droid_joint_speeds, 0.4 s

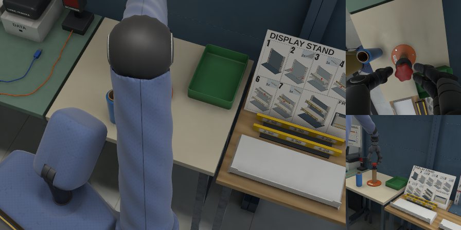R joints 163 -15 -144 103 2 54 -138, 608 205 224, 0 0 -100, 100 -2 0, 50, tips 0 -37 176, 15 35 178, -15 36 178. Torso joints 452. Camera -167 -453 1445, 44 31 -84, 62 -79 2

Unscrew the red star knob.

[-0.12, 0.13, 0.20, -0.01, -0.41, -0.01, 1.08, 0.66, 0.000, 0.000, 0.000, 0.000, 0.000, 0.000, 0.000, 0.000, 0.000, 0.000]
